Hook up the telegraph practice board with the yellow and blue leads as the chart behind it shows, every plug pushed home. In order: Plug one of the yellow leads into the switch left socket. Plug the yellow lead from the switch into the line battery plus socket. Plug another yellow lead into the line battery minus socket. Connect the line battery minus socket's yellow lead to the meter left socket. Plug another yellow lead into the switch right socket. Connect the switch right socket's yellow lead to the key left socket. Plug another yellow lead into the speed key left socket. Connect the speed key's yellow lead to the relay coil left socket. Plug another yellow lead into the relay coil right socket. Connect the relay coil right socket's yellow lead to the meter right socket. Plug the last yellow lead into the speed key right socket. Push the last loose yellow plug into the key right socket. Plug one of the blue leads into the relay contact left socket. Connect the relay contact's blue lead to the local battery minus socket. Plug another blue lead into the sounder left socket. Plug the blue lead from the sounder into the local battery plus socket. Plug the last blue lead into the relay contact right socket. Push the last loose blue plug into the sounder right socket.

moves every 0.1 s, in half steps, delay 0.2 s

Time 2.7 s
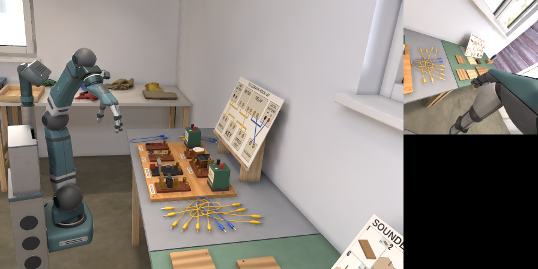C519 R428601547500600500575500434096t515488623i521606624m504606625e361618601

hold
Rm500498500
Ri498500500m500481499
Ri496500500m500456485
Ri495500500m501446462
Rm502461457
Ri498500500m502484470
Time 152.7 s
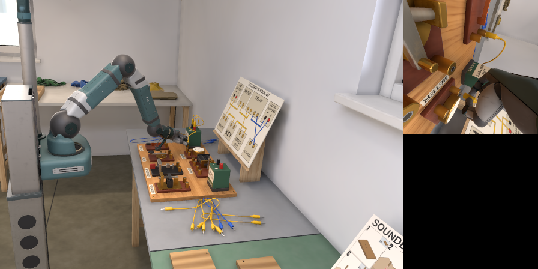C519 R498670693590544504494504600000t518535607i518556609m506545563e423565634

R499510498
R499508498
R499508498
hold
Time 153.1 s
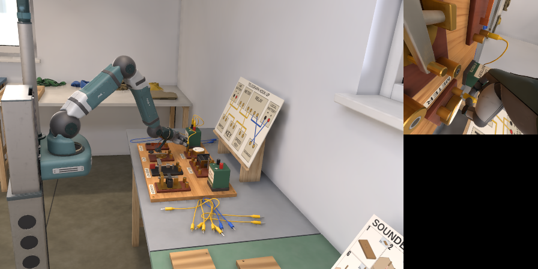C519 R498672693590544504494504600000t518535606i518556609m506545563e424566634

hold
R499510498
R499512498
R499516498
R501516497
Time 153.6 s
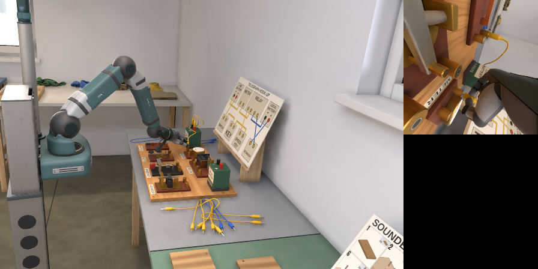C519 R498672693590544504494504600000t518535606i518556609m506545563e424566635

R500518496
R500520496
Rt503523484i505477482
hold
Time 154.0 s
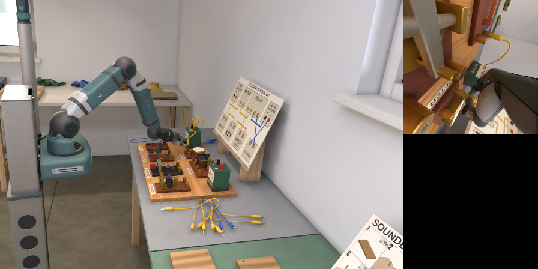C519 R498673693590544504494503600000t518536606i518556609m506545563e425567635

hold
R501518497
hold
R500512500
R500506500
R500500500
R500496500
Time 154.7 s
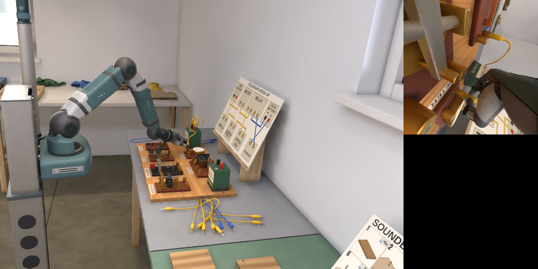C519 R498674693590544504494503600000t516536606i518556609m506545563e425568635

R500494500
hold
hold
R500500500
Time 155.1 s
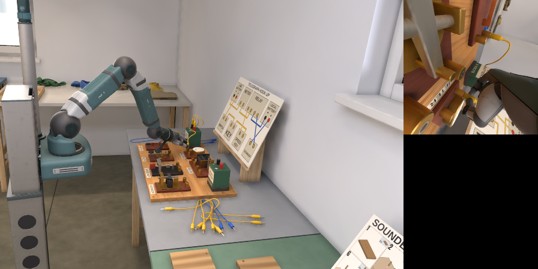C519 R498673693589545504494504600000t517536606i519556609m506545563e424567635

hold
hold
hold
R500500500500500500500
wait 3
Rt503522485i505478482
Rt501512494i502488493
Rt500499500i500500501
Rt500497500i499502500
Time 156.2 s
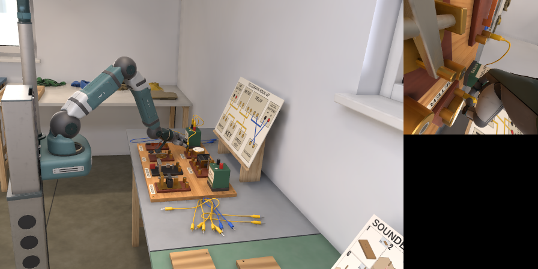C519 R498673693590544504494504600000t517536606i519556609m506545563e425567635

Rt500496500i499504499
Rt500492499i499511498m500499503
Rt500491500i499509499m500498507
Rt500497500i499505499m500498507
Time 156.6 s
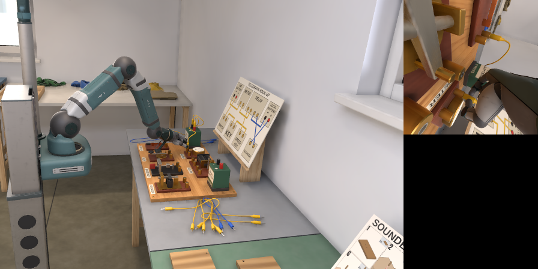C519 R497673693590544504494504600006t518532607i519559609m506545563e424567635

Rt500501500i499500500m500500506
Rt500503500m500500504
Ri500499500m500500503
R490490499
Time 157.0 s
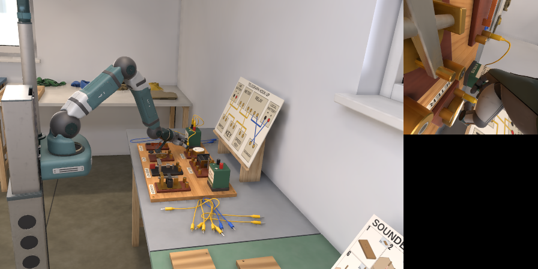C519 R498673693590544504494504600013t518527606i517566608m506544571e425567635

R476474497500498500500m500500501
R470450491500498500500
R472430481
R483424457500504504500
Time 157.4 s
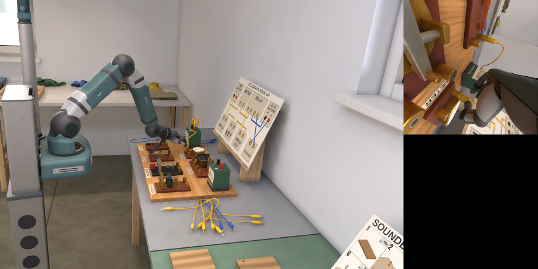C519 R494669693590544505493504600011t518528606i517566608m506543574e423564634

R498430426500512509500
R511444403503520510500
R514460392504524511500
R516474387502526512500
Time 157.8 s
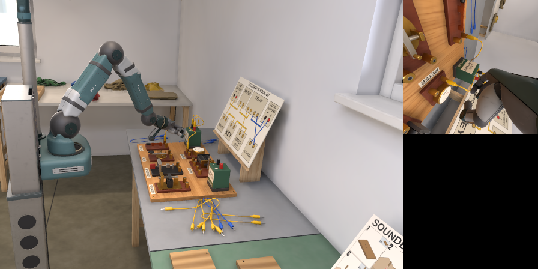C519 R491654681588548500498503600011t517528606i517566608m506543574e413551623

R515484382502526512500
R517490381504528511500
R517494381504530511500
R517500381506530511500
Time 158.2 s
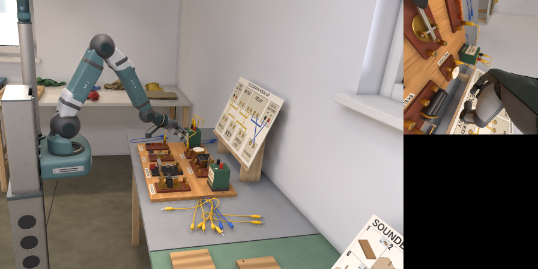C519 R494649656582556485517501599011t517528606i517566608m506543574e407543610

R519504380505532509500
R519508380505532509500
R517510381505532509500
R516512379505532509500
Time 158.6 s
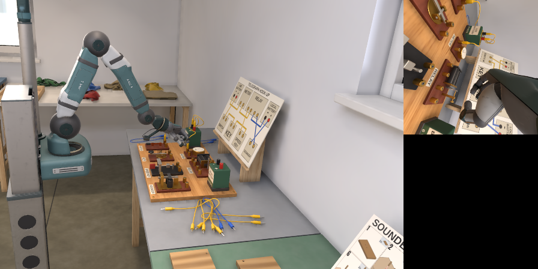C519 R497649631573562471538499592011t517528606i517566608m506543574e405540602

R516514379505532509500
R517518381507534508500
R517520381507534508500
R516522379506532506500
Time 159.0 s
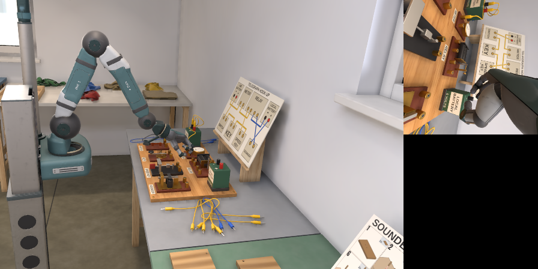C519 R499652606560568458559498581011t517528606i517566608m506543574e405540595

R516524379506532506500
R516528379506532506500
R515530380507532505500
R515534380506530503500
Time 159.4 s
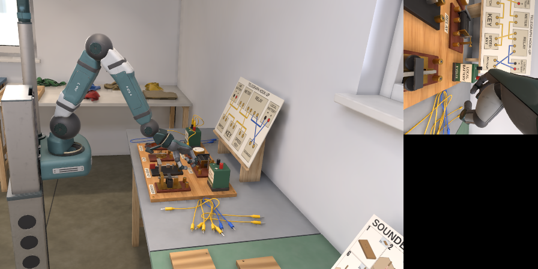C519 R502657582545574449577498564011t517528606i517566608m506543574e410542589

R515536380506530503500
R513538381505528504500
R514542383504526503500
R511542391503524501500
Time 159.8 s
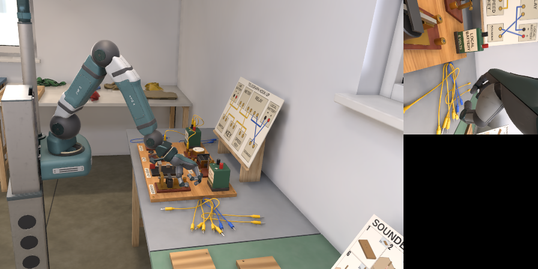C519 R504664557530578445589498545011t517528606i517566608m506543574e418546581

R508540407503520501500
R506532428500514500500
R504522450499508498500
R503514469500506500500
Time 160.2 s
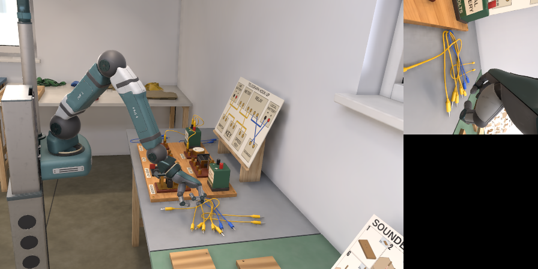C519 R506673536520580443595498531011t517528606i517566608m506543574e426553571

R500510479
R500506488
hold
hold
